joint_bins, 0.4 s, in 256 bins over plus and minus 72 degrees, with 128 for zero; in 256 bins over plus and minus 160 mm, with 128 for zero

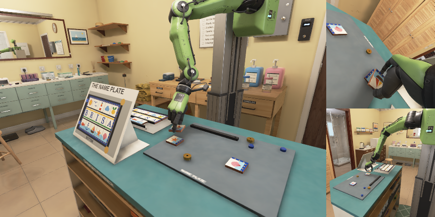R joints -63 71 87 -33 118, 141 -628 71, -15 -6 -99, 53 -85 -3, 33, tips 15 14 124, 15 79 125, 7 45 63, -10 43 56. Torso joints 933. Base. Camera 664 -1016 367, -81 50 -32, 53 84 -3

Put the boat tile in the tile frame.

128 128 128 128 128 48 128 128 128 128 128 128 128 128 128 128 128 128 128 128 128 108
